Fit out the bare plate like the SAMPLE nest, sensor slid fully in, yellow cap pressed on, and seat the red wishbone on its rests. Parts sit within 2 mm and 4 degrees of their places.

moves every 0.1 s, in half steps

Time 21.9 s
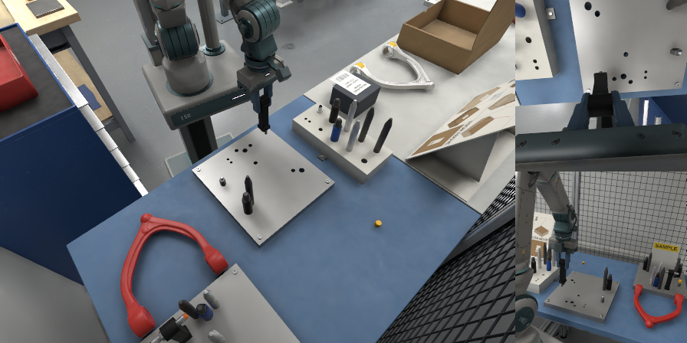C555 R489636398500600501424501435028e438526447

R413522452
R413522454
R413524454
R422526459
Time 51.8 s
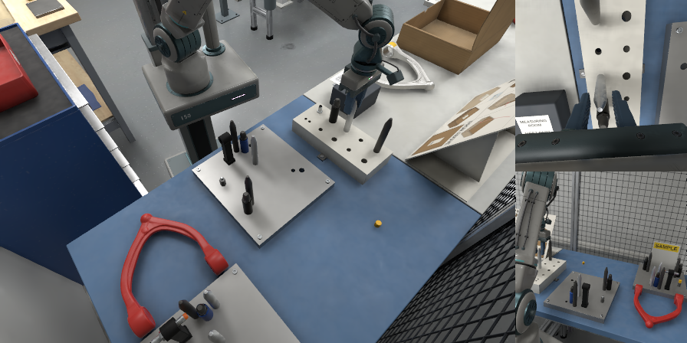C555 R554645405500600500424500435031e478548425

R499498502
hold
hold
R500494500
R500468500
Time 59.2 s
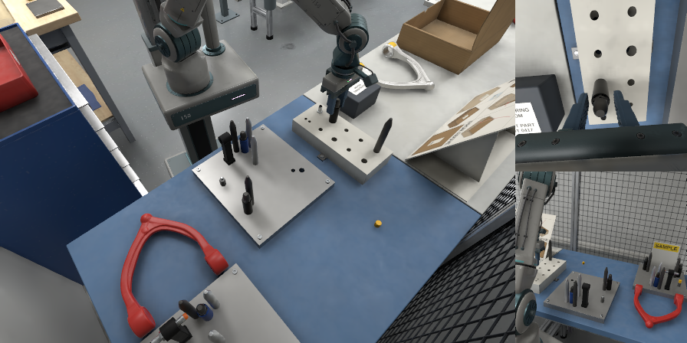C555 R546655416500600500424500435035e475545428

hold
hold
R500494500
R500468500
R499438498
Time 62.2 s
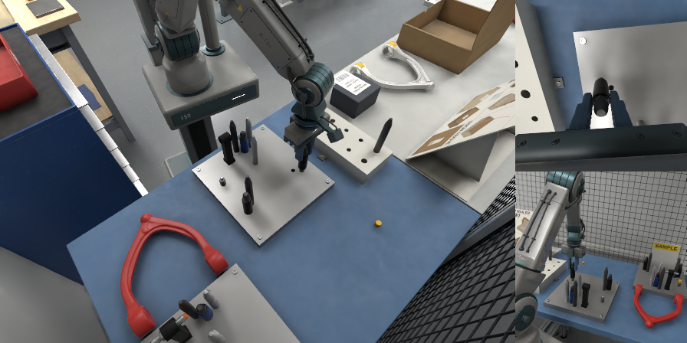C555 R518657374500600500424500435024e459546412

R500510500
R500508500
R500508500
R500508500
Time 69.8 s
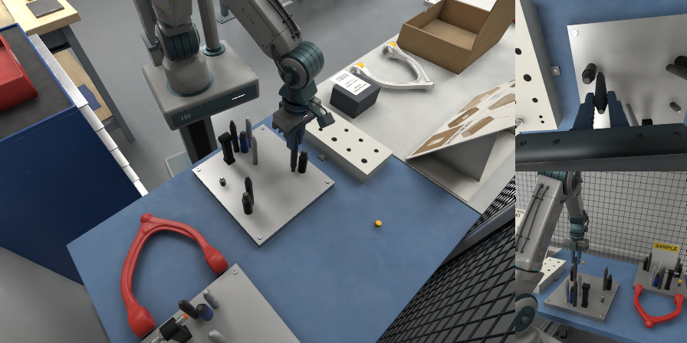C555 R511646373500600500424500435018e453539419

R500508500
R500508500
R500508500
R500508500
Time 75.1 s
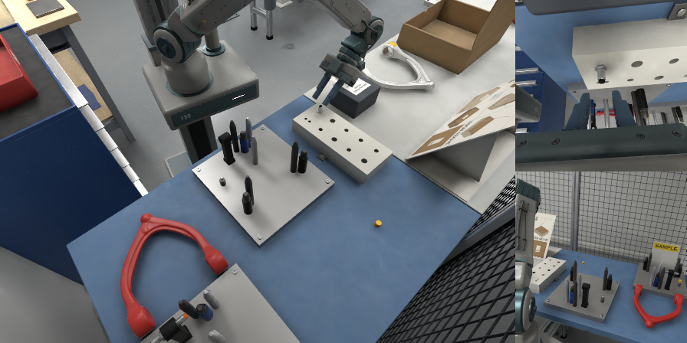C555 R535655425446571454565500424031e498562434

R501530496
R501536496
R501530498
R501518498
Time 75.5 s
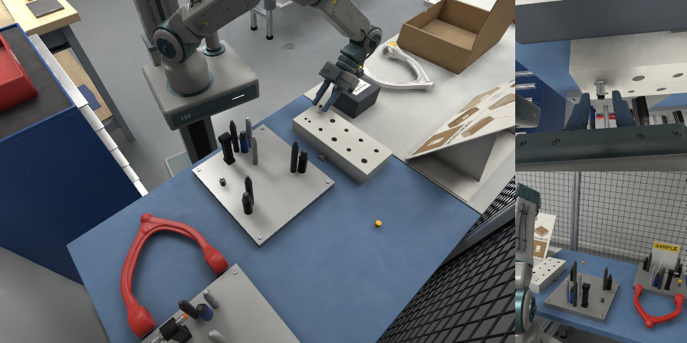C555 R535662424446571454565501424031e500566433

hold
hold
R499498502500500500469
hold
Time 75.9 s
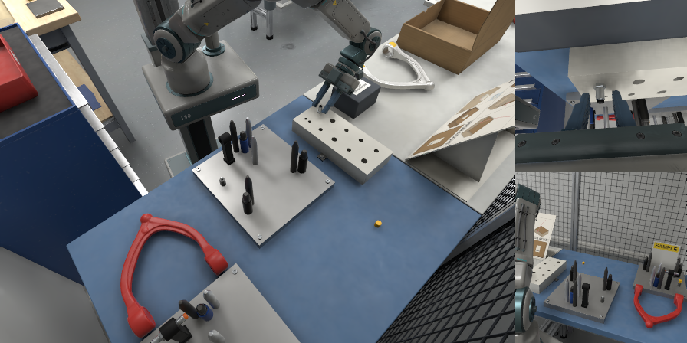C555 R535663424446571454565500424023e501566433

R500500500
hold
R498494499
R498468499
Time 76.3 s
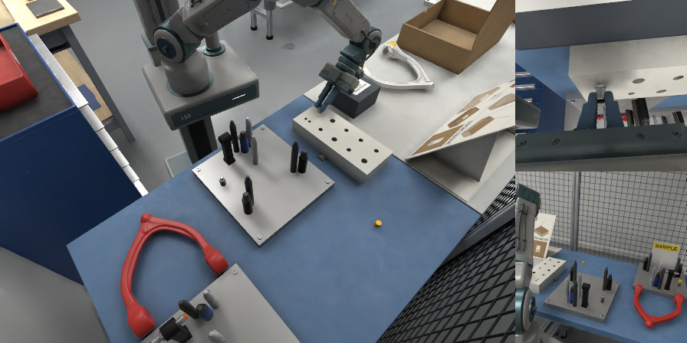C555 R535662424446571454565500424011e500566433

R500436500
R498408499
R495396497501500498500
R482402489503500495500
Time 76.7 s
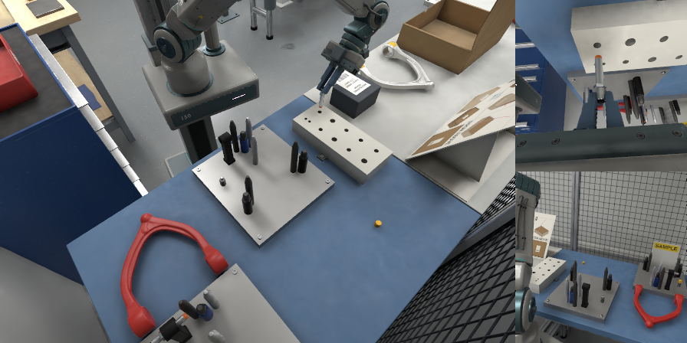C555 R535642424447572455565500424011e493556435

R466422479509500490500
R451454468515500483500
R439482463521500477500e397436481
R433498457524500471500
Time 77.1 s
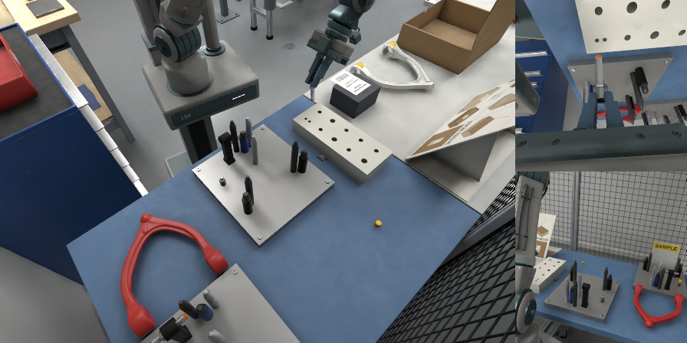C555 R525634418456582462565500424011e475542433

R429504454525500469500
R427506456524500471500
R427506456526500472500
R427506454526500472500
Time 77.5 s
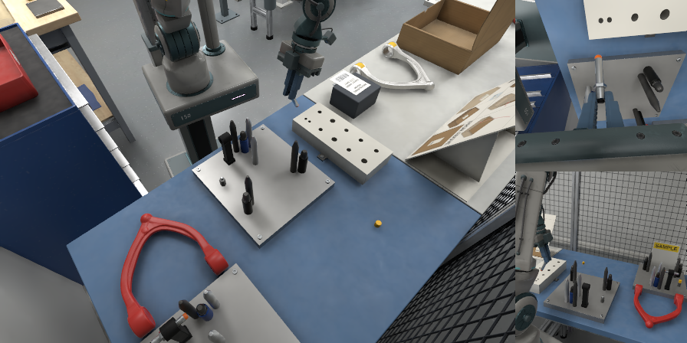C555 R510635408476595480565500424011e451532435

R427504454524500471500
R427502454524500471500
R427502454524500471500
R427502454524500471500
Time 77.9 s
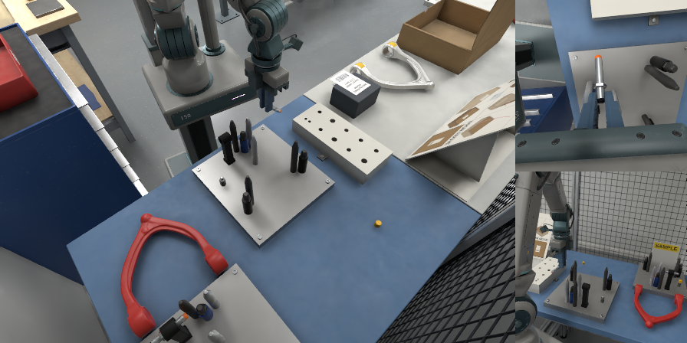C555 R494636398497600498565500424011e437527443

R427502454524498471500
R427502454524498471500
R427500454526500472500
R427500454526500472500
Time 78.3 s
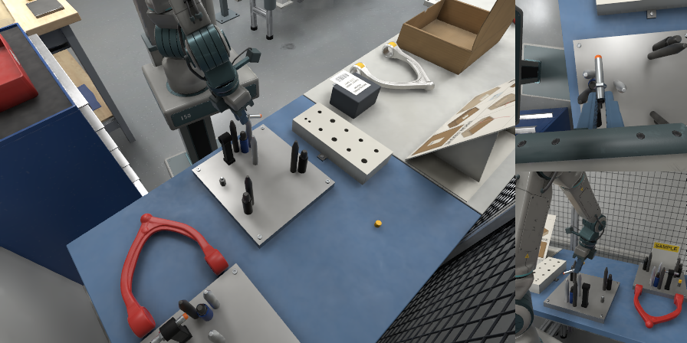C555 R476636387521596519564500424011e429527439

R427500454524498471500
R426498453524498471500
R426498453524500471500
R429502456524500471500
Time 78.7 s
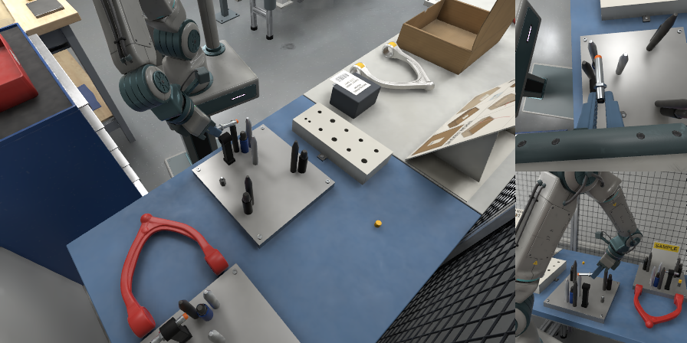C555 R460636377541584535565500424011e418532426

R433508457524500471500
R441528464521500477500e428556427
R454552471515500483500
R474564483507500489500
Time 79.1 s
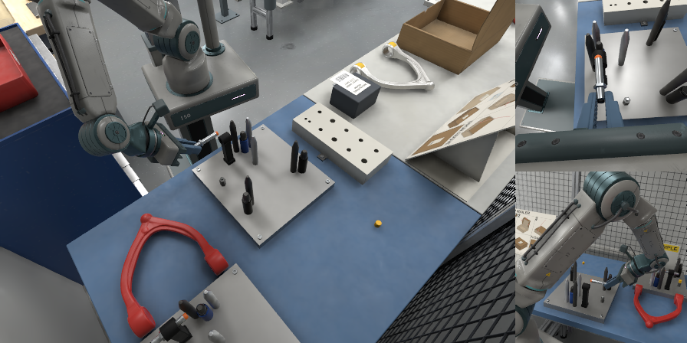C555 R449644370554571546565500424011e404544410

R491562494
R498538499
R500514500499500502500
hold
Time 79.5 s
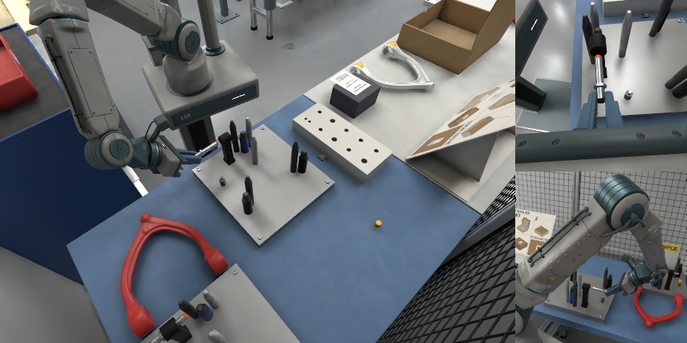C555 R448651370554570546565500424011e401549405

hold
hold
R503500503
R507502504
R509502506
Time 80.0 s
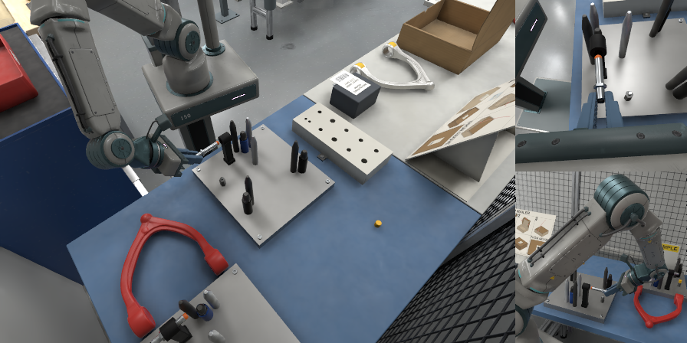C555 R449651370554571546565500424011e401549405

R509500506
R509500506
R509500506
R508500508
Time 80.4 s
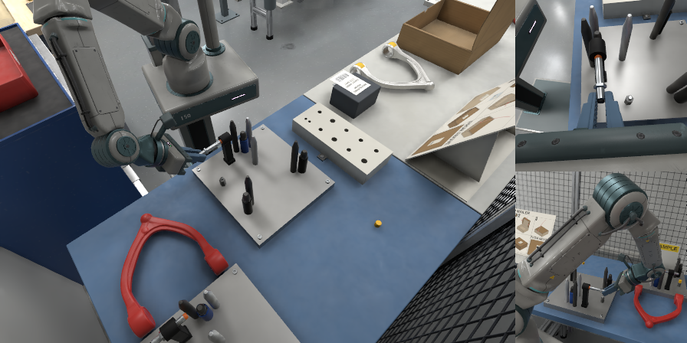C555 R451651371554571546565500424011e402548405

R508500508
R509500506
R507500506
R507498506
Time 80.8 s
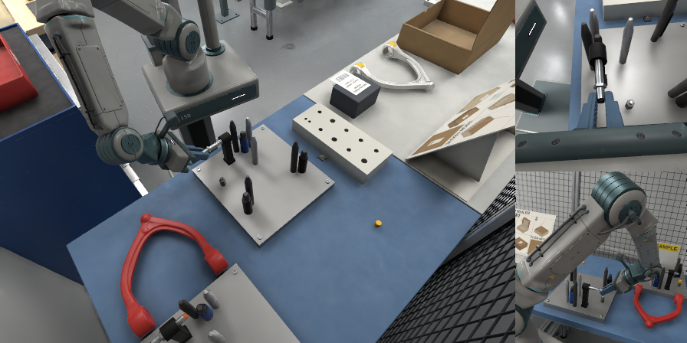C555 R452651373554571546565500424011e402548406

R509498506
R508500508
R508500508
R509500506
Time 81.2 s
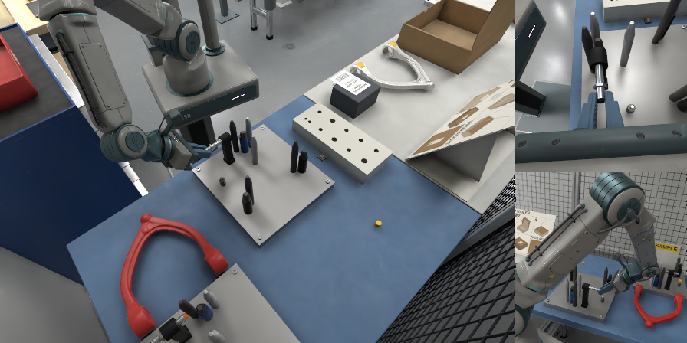C555 R454651375554571546565500424011e403547406

R509500506
R509500506
R509498506
R509500506
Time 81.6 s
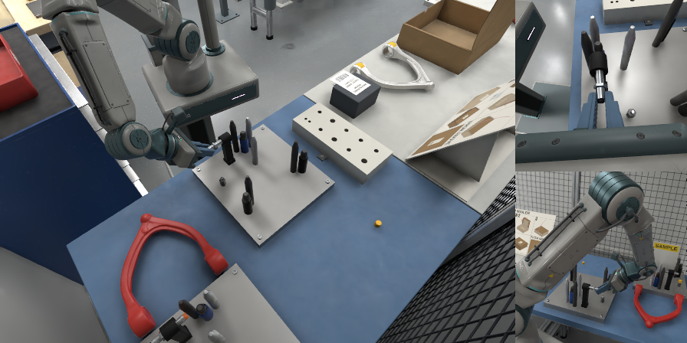C555 R456651376554571546565500424011e404547407

R508500508
R508500508
R509500506
R509500506
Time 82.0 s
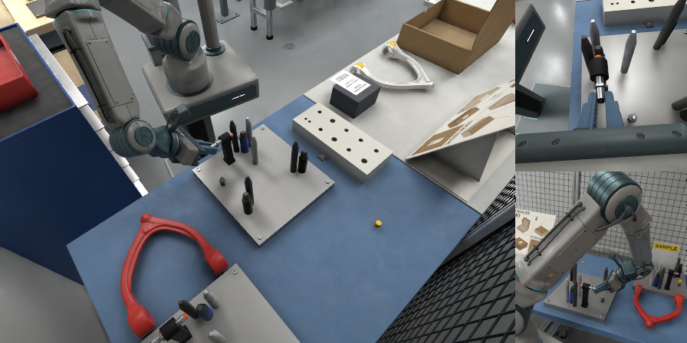C555 R458651378554571546565500424011e404546407

R509500506
R509500506
R509498506
R509498506
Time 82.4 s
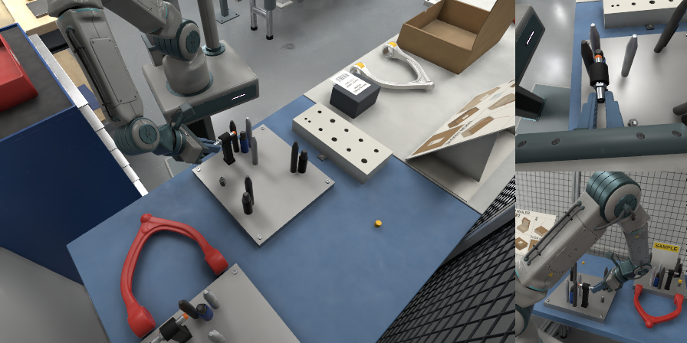C555 R459651379554571546565500424011e405545408

R507500506
R505500505
hold
hold
R500500500500500500500
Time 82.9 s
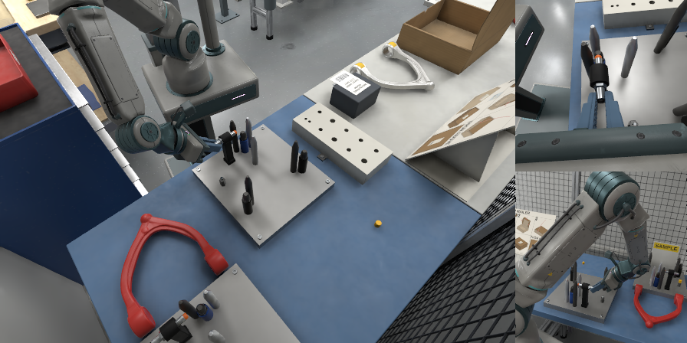C555 R460651379554571546565500424011e405545408

hold
hold
hold
R501500502500500500515
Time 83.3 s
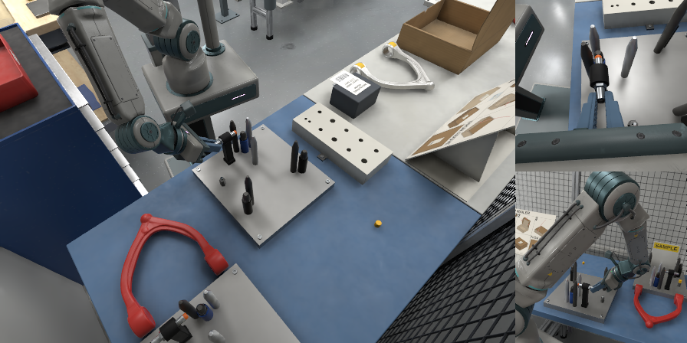C555 R460651379554571546565500424011e405545408

hold
hold
hold
R500488500
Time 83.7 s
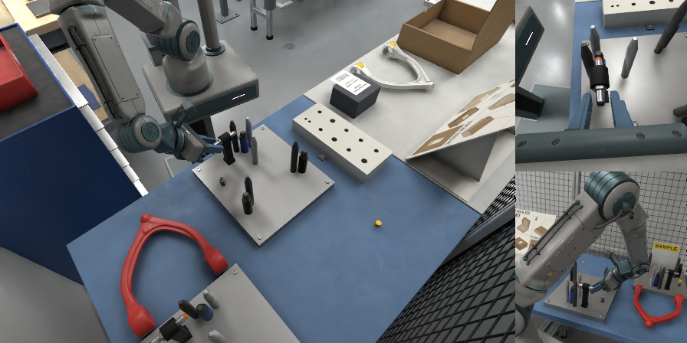C555 R460651380554571546565500424026e406545408

R501462502502500499500
R510438501
R527426491499502502500
R549434478499506504500
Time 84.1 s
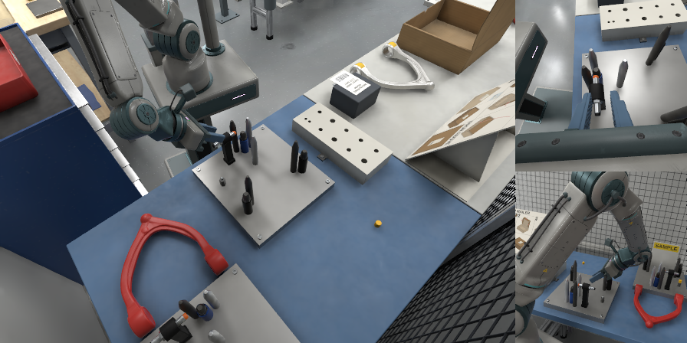C555 R464637378554571545564500423026e409540415

R575470468499510504500
R591502460497514505503
R596518457497514505500
R594522457497514505500
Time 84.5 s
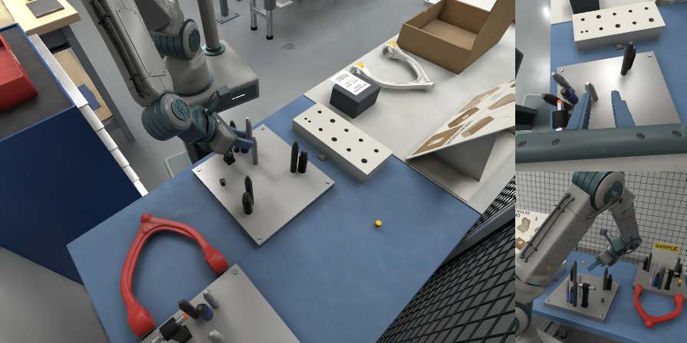C555 R481637371554574539557501418029e416541410

R592526456497514505500
R594526457497514505500
R594526457497514505500
R594526457497514505503
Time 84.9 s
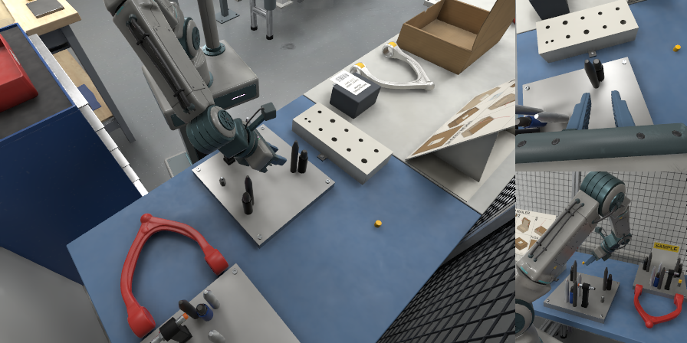C555 R504643361555577532548502412029e426547401

R592526456496516507500
R594524457496516507500
R594524459497514505500
R592526456497514505500
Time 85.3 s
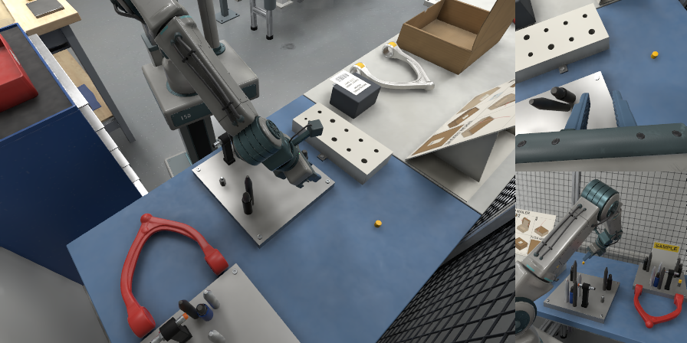C555 R524648352554581525539502408032e439555394

R592526456497514505500
R592526456496514507500
R592526456496514507500
R592528456497516505503
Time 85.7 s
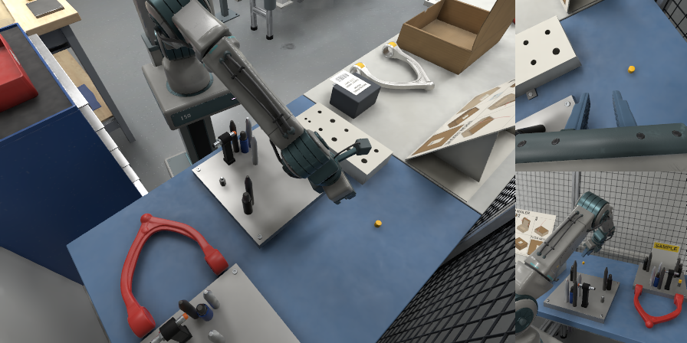C555 R544653342552584518529502404032e456566390

R592528456497516505500
R588534457494514507500
R578552463495512505500
R560566470497510503500
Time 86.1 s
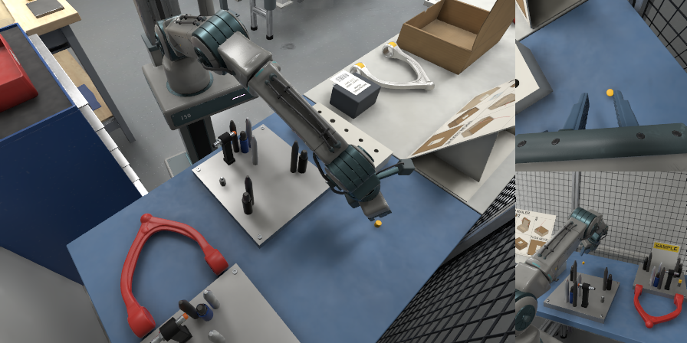C555 R562662335550586511520501402035e473582388

R534568480
R513554491
R501530496
hold
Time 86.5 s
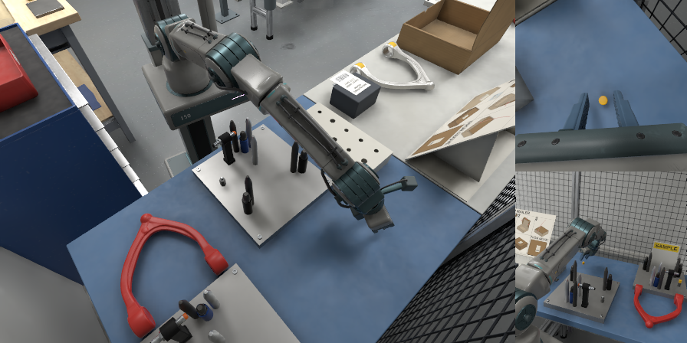C555 R566671333550586510519500402035e478593387

hold
hold
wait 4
R497514497
R493528496
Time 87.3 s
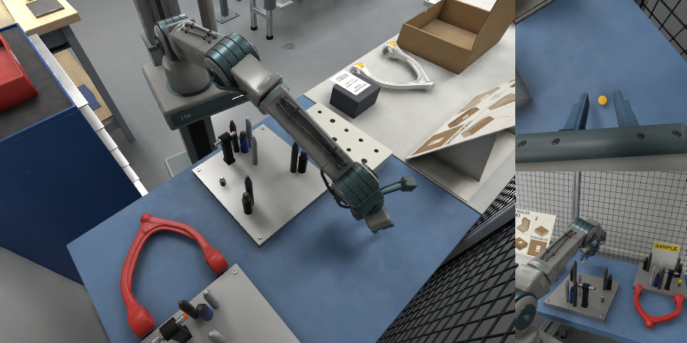C555 R565672332550586510519500402035e478593387

R495534497
R499528498
R500518500
hold
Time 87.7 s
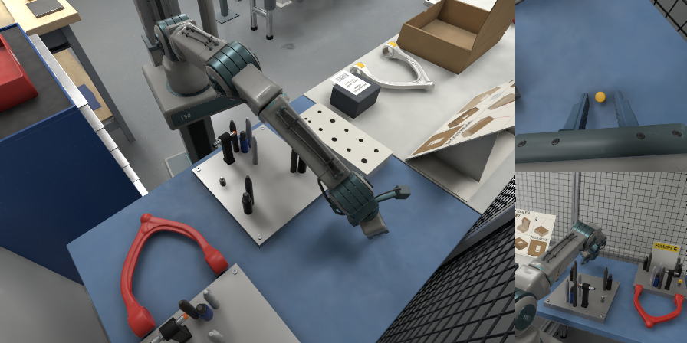C555 R565678332550586510519500402035e478596386

hold
R498498499499502502465
hold
R500500500500500500500
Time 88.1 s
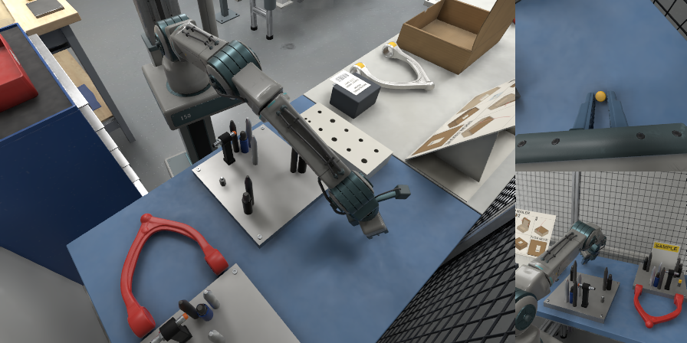C555 R564678332549587509518500402017e478596386

hold
R500494500
R498470501
R491442504
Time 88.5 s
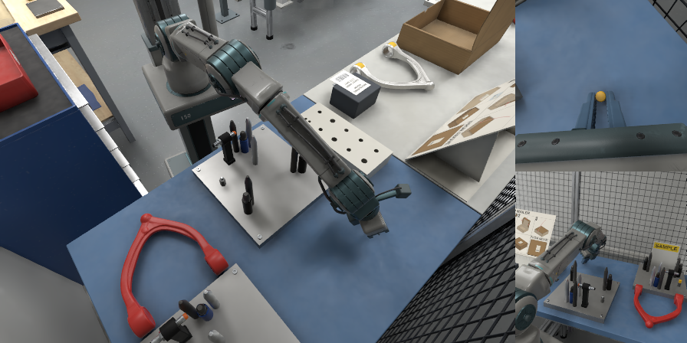C555 R564676332549587509518500402014e478594386

R470424511
R446424517
R423440525
R409460530e433408519
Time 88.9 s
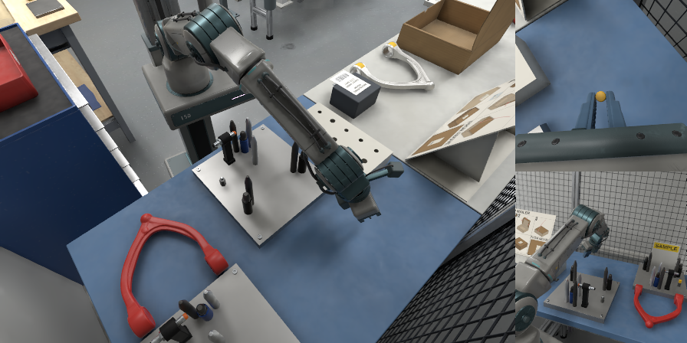C555 R554661335549586509518500402014e468576388

R405470531
R403472530
R401472531
R401472531
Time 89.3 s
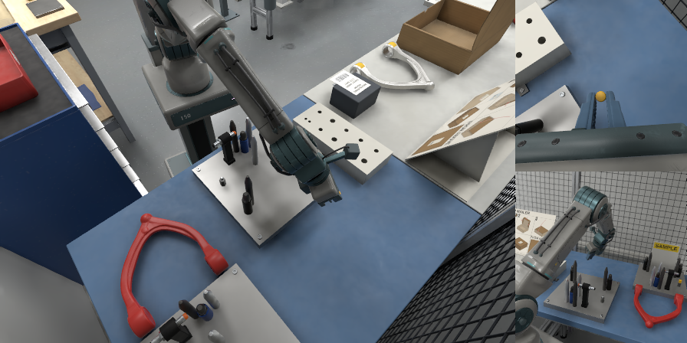C555 R532654342550586509518500402014e452559393

R402472532
R403474530
R403474530499500502500
R401474530
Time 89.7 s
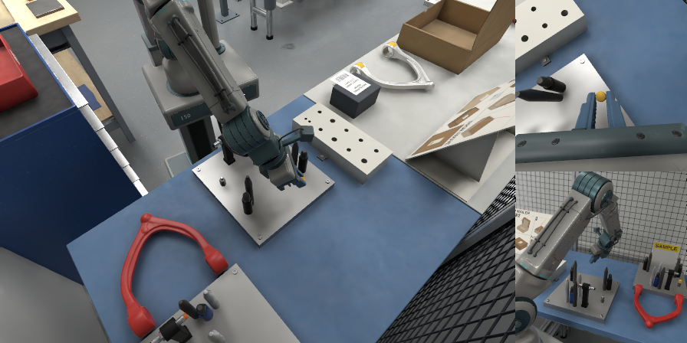C555 R511649349549587508517500402014e438548401

R403472530
R401472530
R401472530
R403474530
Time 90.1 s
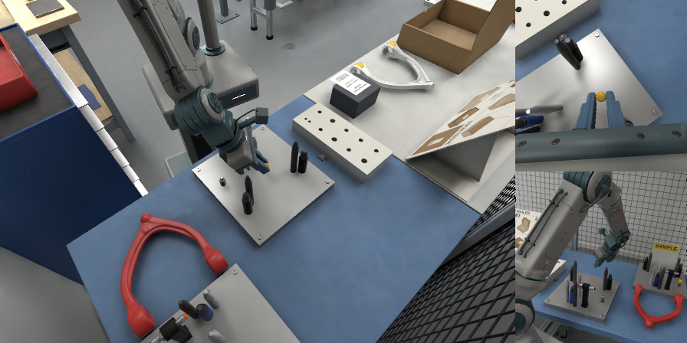C555 R490642355549587508517500401014e427539412

R403474530
R403478530
R410504528
R422536521
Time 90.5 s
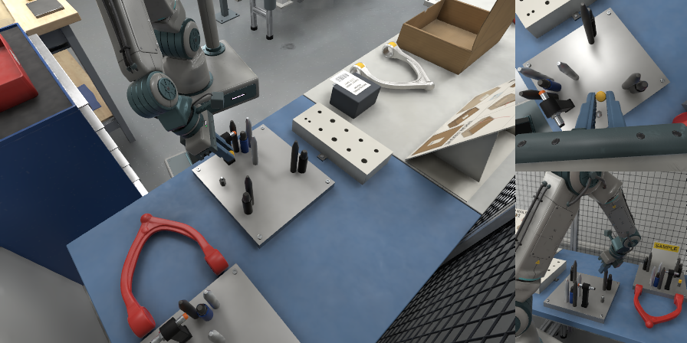C555 R469639362549587508517500401014e420534423

R451572512
R480592505
R496586501
R499566498
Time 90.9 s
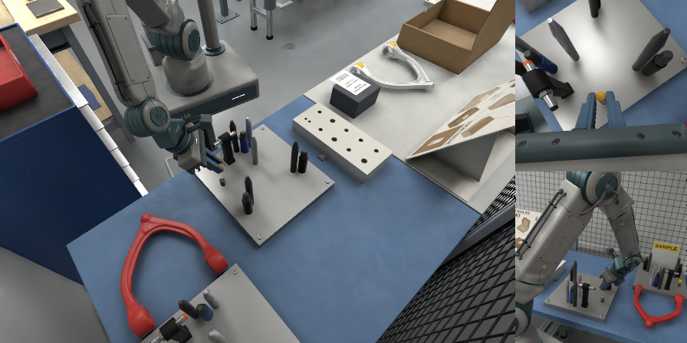C555 R463656364549587509518501402014e414539413

R500536500
R500512500
hold
hold
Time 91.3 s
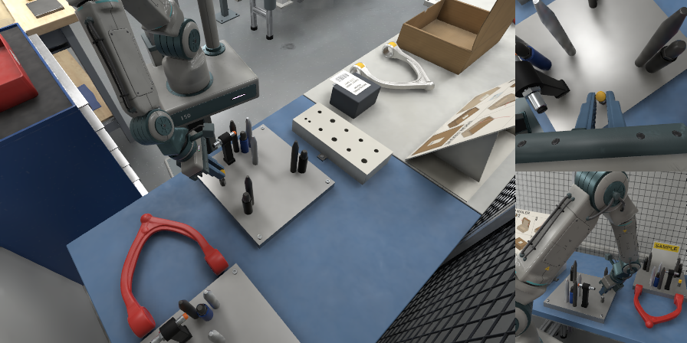C555 R463661364549587509518500402014e413542410

hold
R497502497
R493506496
R495508497
R499508498
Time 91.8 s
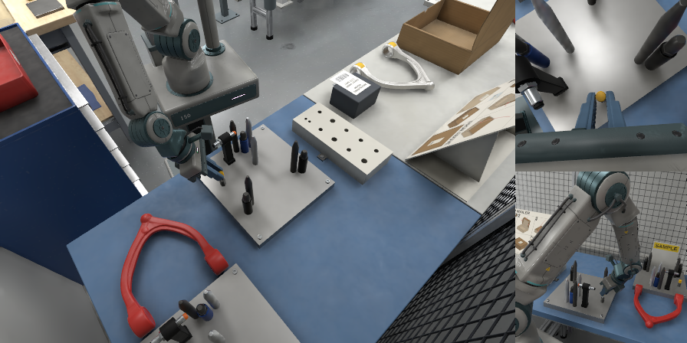C555 R462662363549587509518500402014e413542409

R500510500e505504495
R500510500
R500510500
R500510500
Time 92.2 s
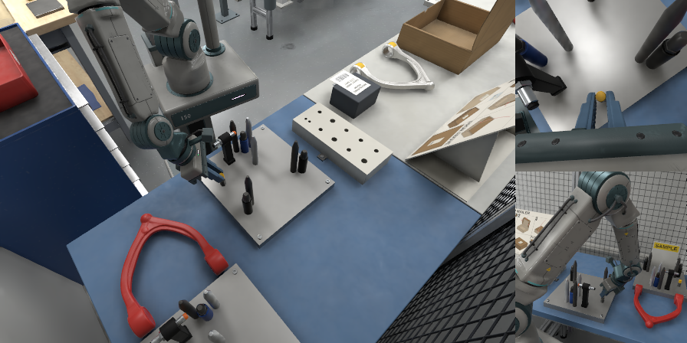C555 R462664363549587509518500402014e413543408

R500512500
R500510500
R500510500
R500512500
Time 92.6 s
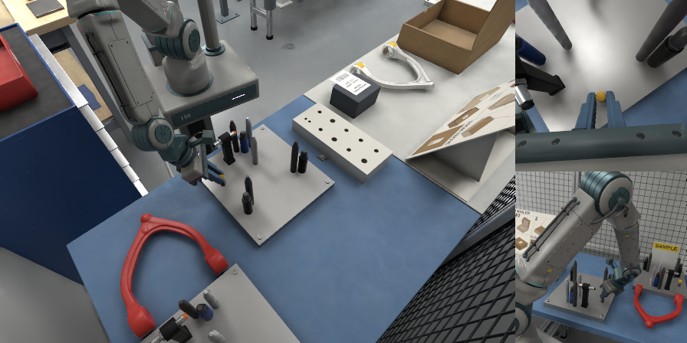C555 R462666363549587509518500402014e413545407

R500512500
hold
hold
R501500498500500500500
hold
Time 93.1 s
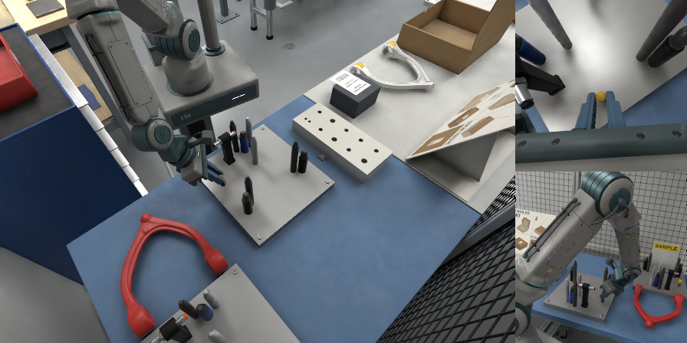C555 R462666363550586509518500402014e412545406

hold
hold
R500500500
hold
hold
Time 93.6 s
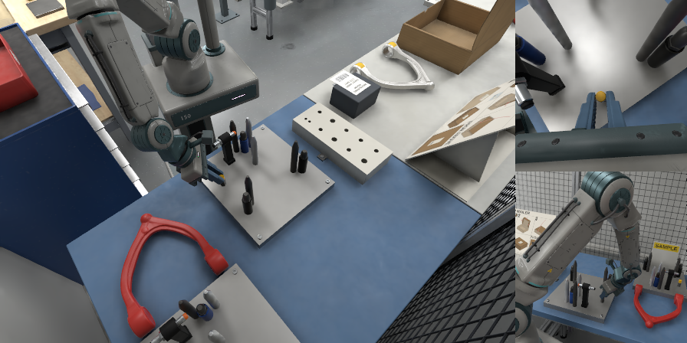C555 R462666363550586509518500402014e412545407

hold
R500500500500500500521
hold
hold
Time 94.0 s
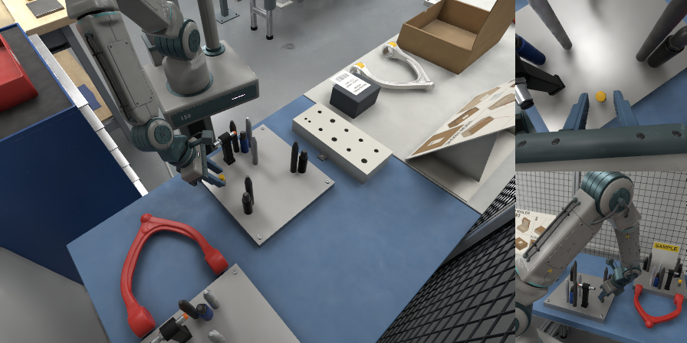C555 R462666363549586509518500402035e412545407

hold
R500498500
R500480494499500502500
R500458484499502502503
R501456473500510506500
